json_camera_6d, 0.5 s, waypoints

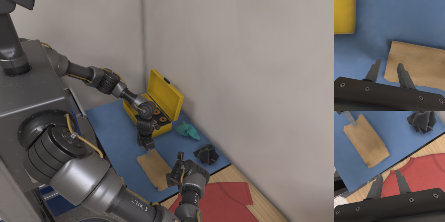R 54 311 1069, 0 41 91, 98 -17 8, 33. L -115 224 1341, -4 76 65, 52 57 -64, 42. Base. Camera 1072, 3 -76 -65
{"right": {"position": [0.054, 0.311, 1.069], "rotation": [-0.190, -0.894, 0.406, 0.982, -0.173, 0.079], "gripper": 0.033}, "left": {"position": [-0.115, 0.224, 1.341], "rotation": [0.854, -0.313, 0.416, 0.519, 0.569, -0.638], "gripper": 0.042}, "base": [0.000, 0.000, 0.000]}

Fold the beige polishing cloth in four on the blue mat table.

{"right": {"position": [0.054, 0.311, 1.069], "rotation": [-0.190, -0.894, 0.406, 0.982, -0.173, 0.079], "gripper": 0.033}, "left": {"position": [-0.115, 0.238, 1.351], "rotation": [0.859, -0.310, 0.408, 0.511, 0.569, -0.644], "gripper": 0.037}, "base": [0.000, 0.000, -0.001]}
